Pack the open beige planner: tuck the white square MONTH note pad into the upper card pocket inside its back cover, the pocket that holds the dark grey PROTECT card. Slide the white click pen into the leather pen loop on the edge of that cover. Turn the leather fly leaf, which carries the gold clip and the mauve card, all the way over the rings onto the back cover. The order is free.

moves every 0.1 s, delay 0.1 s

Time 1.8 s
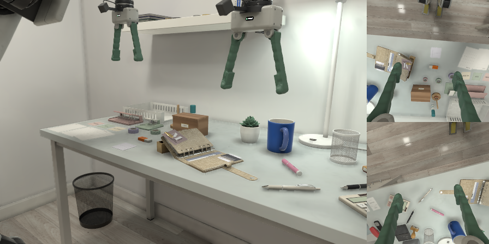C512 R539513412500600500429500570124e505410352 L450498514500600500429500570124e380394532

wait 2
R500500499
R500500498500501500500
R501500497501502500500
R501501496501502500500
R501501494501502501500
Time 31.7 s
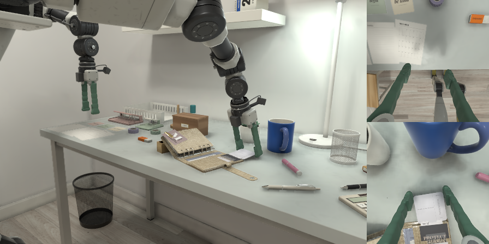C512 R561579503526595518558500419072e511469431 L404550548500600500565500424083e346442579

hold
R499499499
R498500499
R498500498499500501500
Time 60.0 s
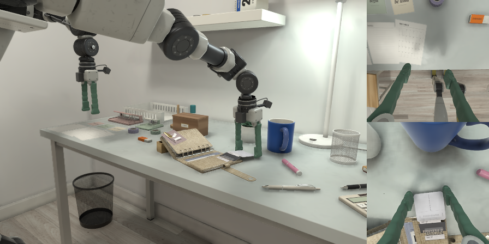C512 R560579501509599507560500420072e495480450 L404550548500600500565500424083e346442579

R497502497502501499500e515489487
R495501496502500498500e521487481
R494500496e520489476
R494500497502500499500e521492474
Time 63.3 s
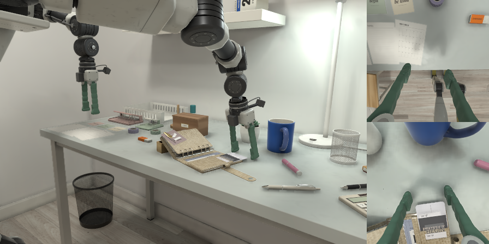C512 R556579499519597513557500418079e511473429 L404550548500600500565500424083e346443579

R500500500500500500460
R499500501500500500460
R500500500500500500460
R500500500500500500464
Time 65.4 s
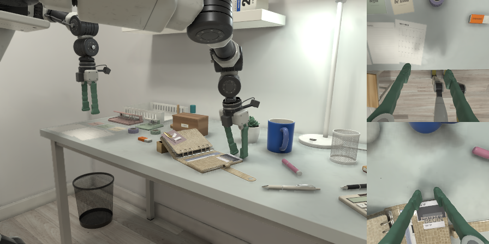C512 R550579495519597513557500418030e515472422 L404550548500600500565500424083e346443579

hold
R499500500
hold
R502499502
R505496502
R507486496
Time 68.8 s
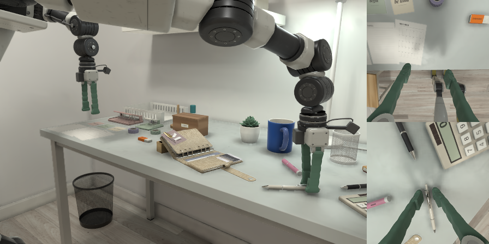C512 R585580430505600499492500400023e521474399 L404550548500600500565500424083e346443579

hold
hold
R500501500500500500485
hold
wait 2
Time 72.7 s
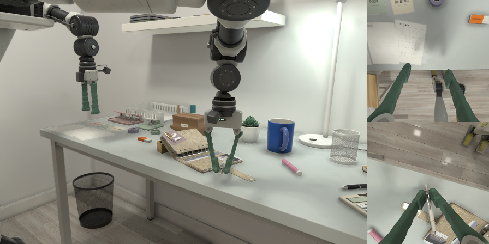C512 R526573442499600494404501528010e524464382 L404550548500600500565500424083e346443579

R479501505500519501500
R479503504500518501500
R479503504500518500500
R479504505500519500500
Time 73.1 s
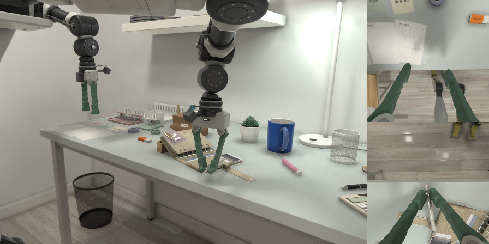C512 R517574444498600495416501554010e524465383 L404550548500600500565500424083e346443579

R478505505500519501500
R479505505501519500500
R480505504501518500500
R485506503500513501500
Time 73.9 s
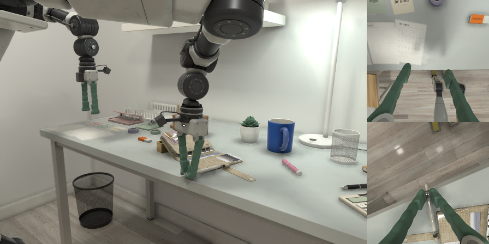C512 R505579447496600497443500582010e523471386 L404550548500600500565500424083e346443579

R500502499500500500500
hold
R500500500
hold
R503500502
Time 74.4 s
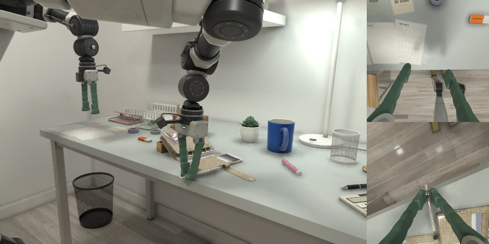C512 R505580447496600497443500582010e523472386 L404550548500600500565500424083e346443579

R505500504
R506500504e500496505
R506500504
R506499505
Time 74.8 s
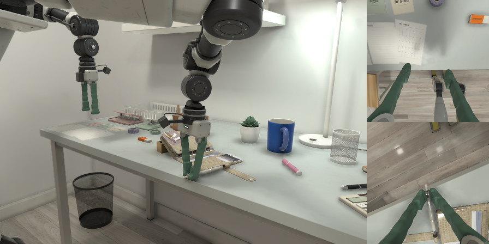C512 R507580449496600497443500582010e523471387 L404550548500600500565500424083e346442579

R505500504500500500512
R504500502
hold
hold
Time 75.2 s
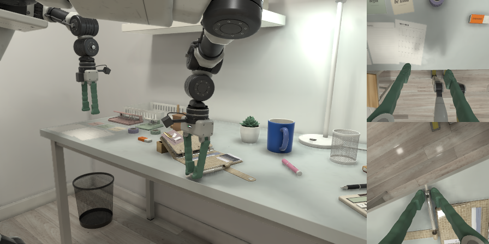C512 R509580450496600497443500582022e523471389 L404550548500600500565500424083e346442579

hold
hold
R500491500
R500483501500499500505
R500485502500494500500
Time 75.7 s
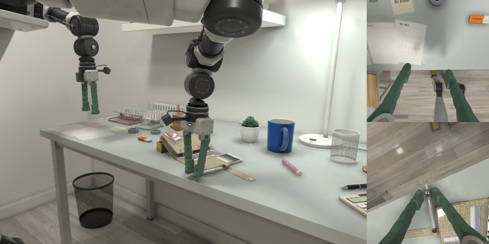C512 R509577450496600497443500582022e523470388 L404550548500600500565500424083e346442579

R501493501500488500511
R502497502501484500500
R502499503501483500517
R502499503500482500500
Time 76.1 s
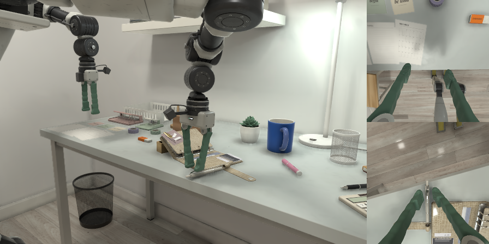C512 R509574451496600497429500570023e523468388 L404550548500600500565500424083e346442579

R502499503500482501519e500496507
R502499503501482501500
R501500503501482500507
R501500503501482500500
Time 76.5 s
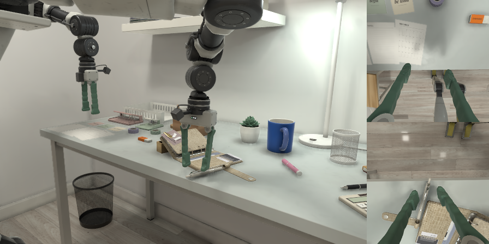C512 R510574452496600497412498548048e523467390 L404550548500600500565500424083e346442579

R502499503500483500506
R502499503500483500500
R502499503501482501505e500495505
R502499503501482501500
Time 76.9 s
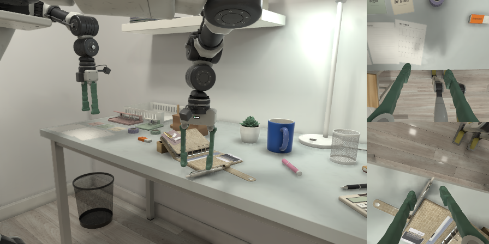C512 R511573453497600496403498523061e523466392 L404550548500600500565500424083e346442579

R502499502501482500507
R501500503501483500500
R502499503501483500506
R502499503500482500500
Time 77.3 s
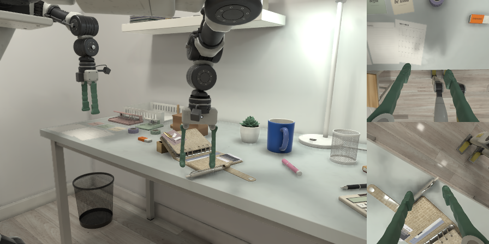C512 R511573455497600497400497496073e523464393 L404550548500600500565500424083e346442579

R502499503500482500505
R501500503501482501500
R501500502501483501507e500495504
R502500502500483500500
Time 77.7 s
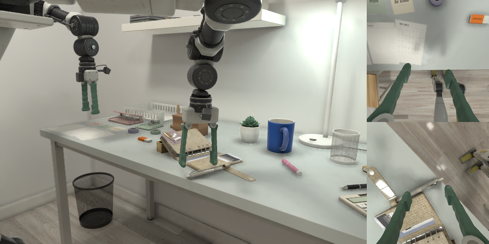C512 R512573456497600497405496469085e523464394 L404550548500600500565500424083e346442579

R502499503501482500506
R502499503501482500500
R502499503501483500505
R501501503501484500500
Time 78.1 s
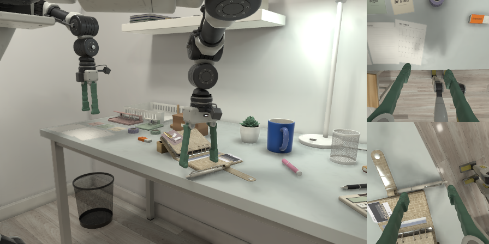C512 R513572457498600497417497445098e523462395 L404550548500600500565500424083e346442579

R501504502500486501500
R501507501500492500500
R500509500500498500500
R500507499
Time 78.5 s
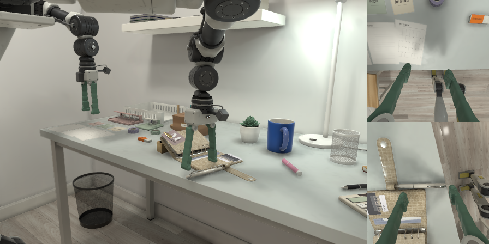C512 R513574458498600497427497432101e523462397 L404550548500600500565500424083e346442579

hold
hold
hold
R500504501
R500508500
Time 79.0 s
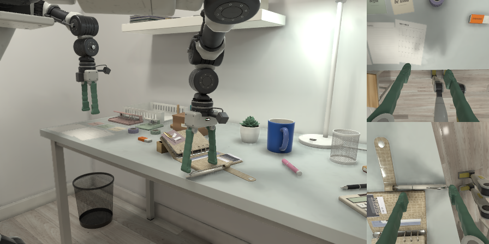C512 R513576458498600497427496432101e523463397 L404550548500600500565500424083e346442579

R500508500
R500507500
R500509500
R500511500e499503506
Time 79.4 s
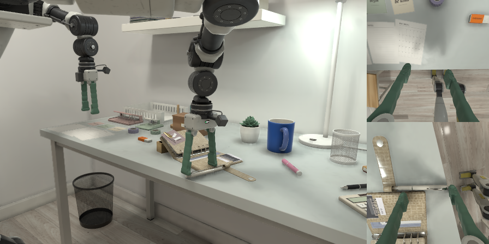C512 R513578458499600498427498432101e523464397 L404550548500600500565500424083e346442579

R500511500
hold
hold
R500510500497499503496
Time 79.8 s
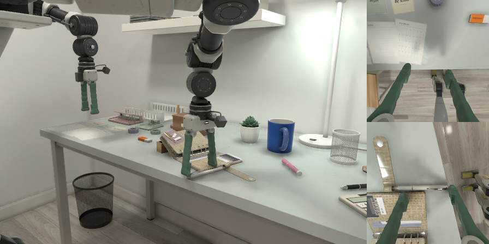C512 R513578458500600500427500432100e523464396 L404550548500600500565500424083e346442579

R501510500497499503490
R502510501
R502510501497499503487
R502510501497498503500
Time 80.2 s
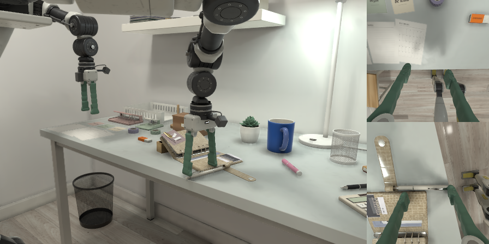C512 R514578459501600500427500432092e523464396 L404550548500600500565500424083e346442579

R501511499498498503492
R502511500498498503500
R503511500498497502489
R503512501
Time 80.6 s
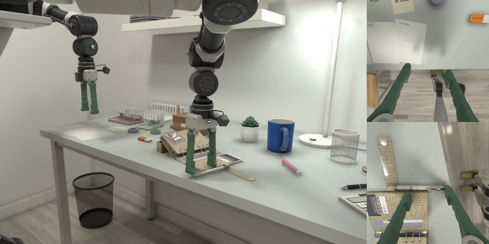C512 R515578459500600499428499431080e523464397 L403550548500600500565500424083e346442579

R503512501498497502492
R504512501
R503512500498497502492
R503512501499497501500
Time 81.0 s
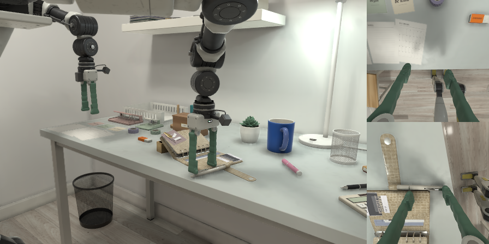C512 R516577460500600499429499429070e523464398 L403550548500600500565500424083e346442579

R503512501498497501491
R503512500498497501500
R503512500499496502493
R503512500499496502500
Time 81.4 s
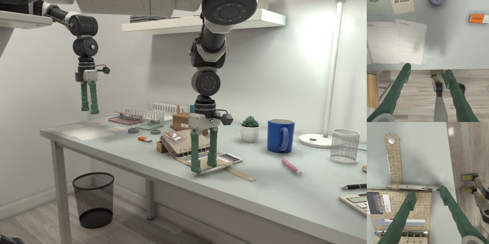C512 R517577461500600499431500427059e522464399 L404550548500600500565500424083e346442579

R503512501499496501491
R504512501499496501500
R504512501499496501491
R505512502499496500500
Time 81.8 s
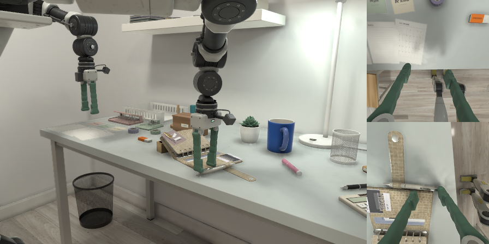C512 R518577461499600499434499425048e522464399 L403550548500600500565500424083e346442579

R505512502499495500500
hold
R505512502
hold
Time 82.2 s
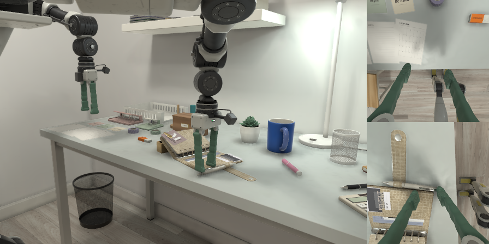C512 R518577461500600498437499422044e522463400 L403550548500600500565500424083e346442579

hold
R505513502
R505514502500499501496
R505514503499498501500
R506514503499496500492
R506514503500496500500
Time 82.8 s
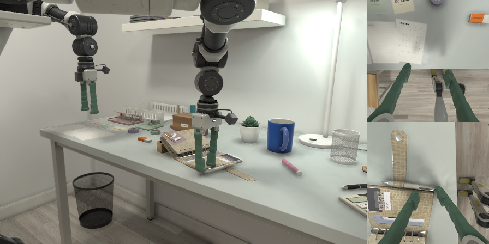C512 R518577461499600498438498422040e522463401 L403550548500600500565500424083e346442579

R506514503500496500500
hold
hold
hold
R506513503500497500497
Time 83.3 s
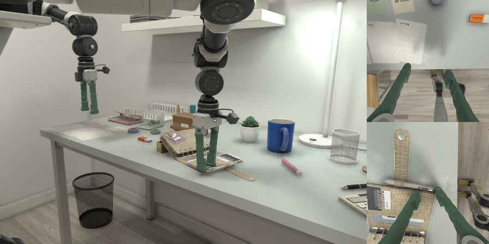C512 R519577462499600498441497420037e522463402 L403550548500600500565500424083e346442579

R506513503499495501493
R506513503499495501500
R506513503500495500500
hold
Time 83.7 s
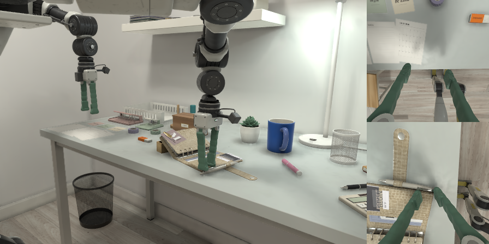C512 R519577462498600496444495417030e522463403 L403550548500600500565500424083e346442579

hold
R504510503
R503507501
R501505500
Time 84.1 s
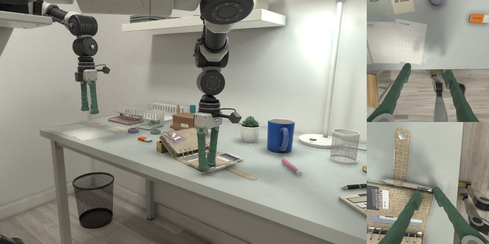C512 R519577462498600496446496416030e522463403 L404550548500600500565500424083e346442579

R501502500
R500499500
R500495500500499500500
R500485501e501489499
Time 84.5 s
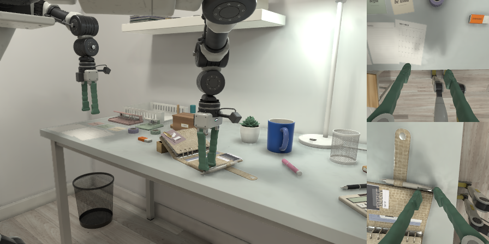C512 R519577462498600496446496416030e522463402 L404550548500600500565500424083e346442579

R499477504500498500500e500482500
R496477514500493497500e498485511
R494481525500487495500e495488525
R493487530499484494500e492489533
